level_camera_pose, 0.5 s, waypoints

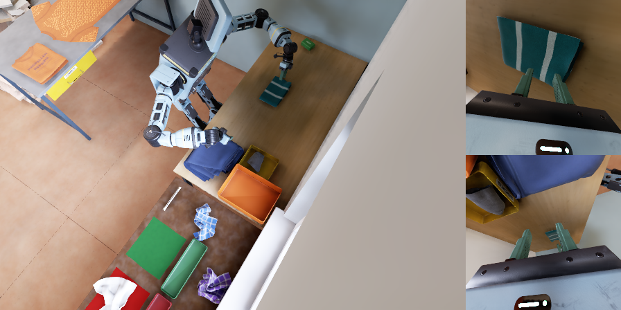R -78 1500 764, 36 82 44, -77 0 64, 50. L 301 1633 1282, -15 91 -40, 53 41 74, 40. Base. Camera 1725, -3 92 39, 100 3 0
R481875441536582544423500564050 L575908571485591460553541574040 B500500500

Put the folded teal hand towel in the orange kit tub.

R480875441536583543423500564050 L565906556500599483555514582047
